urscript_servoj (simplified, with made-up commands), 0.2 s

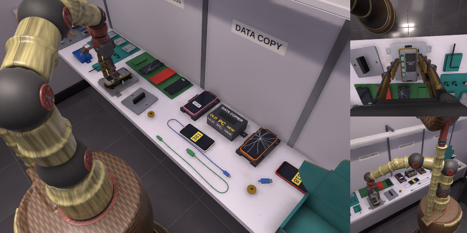R joints -48 -2 73 52 0 57 50, 425 440 964, -1 -1 -100, 5 100 -1, 57. Torso joints 247. Camera 9 -447 1723, 43 49 -75, 71 -70 -5
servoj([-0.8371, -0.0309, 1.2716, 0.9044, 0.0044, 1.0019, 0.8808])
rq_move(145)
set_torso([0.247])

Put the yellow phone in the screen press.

servoj([-0.8348, -0.0238, 1.2705, 0.9003, 0.0037, 0.9998, 0.8787])
rq_move(153)
